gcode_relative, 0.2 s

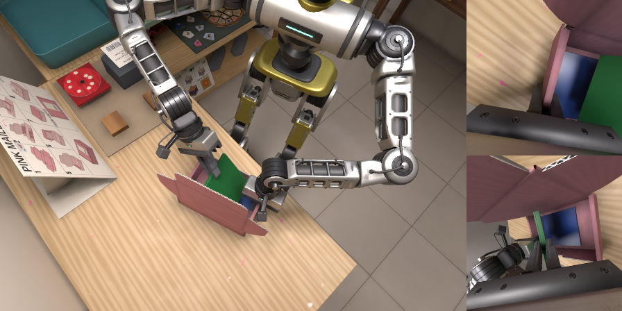R 490 -41 163, 20 58 -79, 0 -81 -59, 10. L 477 102 18, 17 0 -99, 0 -100 0, 9. Base. Camera 769 105 920, -41 -14 -90, -46 89 7

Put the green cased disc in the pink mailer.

T1 G91 G1 X1.5 Y14.6 Z-29.9 A4.6 B-0.1 C0.0 S7.4
T2 G91 G1 X0.0 Y0.0 Z0.0 A0.0 B0.0 C0.0 S7.4
